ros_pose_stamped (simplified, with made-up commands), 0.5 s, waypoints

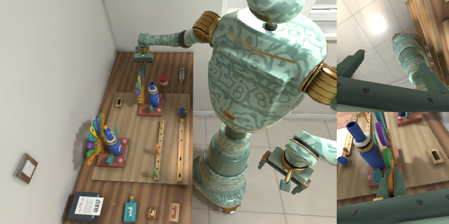R 141 -605 171, 61 54 -58, 66 -75 0, 6. L 291 288 387, 0 0 -100, 0 -100 0, 110. Base. Camera 709 253 1126, -39 -45 -80, -71 70 -5
right_pose: {position: {x: 0.1414, y: -0.6046, z: 0.1714}, orientation: {x: -0.831, y: -0.314, z: -0.431, w: 0.162}}
right_gripper: {position: 0.0057}
left_pose: {position: {x: 0.2909, y: 0.2878, z: 0.3866}, orientation: {x: 1.000, y: 0.000, z: 0.000, w: 0.000}}
left_gripper: {position: 0.1100}
base: {forward: 0.0000, left: 0.0000, turn_left: 0.000}

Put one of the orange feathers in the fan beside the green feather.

right_pose: {position: {x: 0.1469, y: -0.5993, z: 0.1670}, orientation: {x: -0.831, y: -0.314, z: -0.431, w: 0.162}}
right_gripper: {position: 0.0061}
left_pose: {position: {x: 0.2909, y: 0.2878, z: 0.3867}, orientation: {x: 1.000, y: 0.000, z: 0.001, w: 0.000}}
